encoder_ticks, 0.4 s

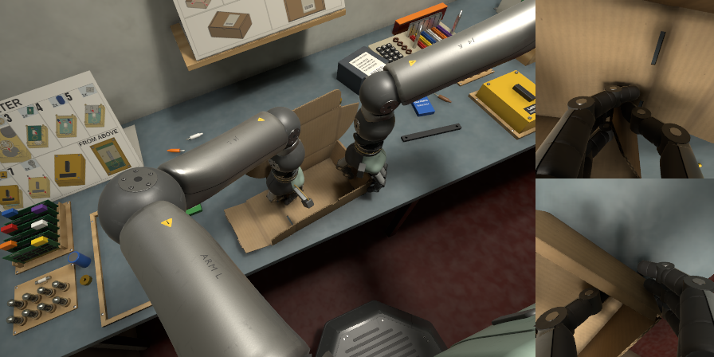R joints 93 15 -118 95 -65 -1 -58, 502 -71 43, 2 -4 -100, -68 -73 1, 35, tips 0 -24 142, 23 23 145, 0 30 146, -23 33 146. L joints 85 25 -110 91 -66 -13 77, 553 128 23, 14 3 -99, -19 98 0, 0, tips 0 4 143, 23 6 141, 0 -11 148, -23 -1 144. Torso joints 762. Base. Camera 179 243 763, 51 -11 -85, -38 -92 -11
3109,2216,707,3123,1310,2041,1392,35,0,-24,142,23,23,145,0,30,146,-23,33,146,3021,2331,793,3085,1299,1905,2923,0,0,4,143,23,6,141,0,-11,148,-23,-1,144,762,0,0,2048

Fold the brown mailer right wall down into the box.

3119,2214,699,3174,1315,1966,1420,10,0,-21,142,23,16,145,0,17,145,-23,21,145,3015,2326,789,3075,1302,1908,2917,0,0,-17,130,23,6,141,0,10,139,-23,7,140,761,0,0,2048
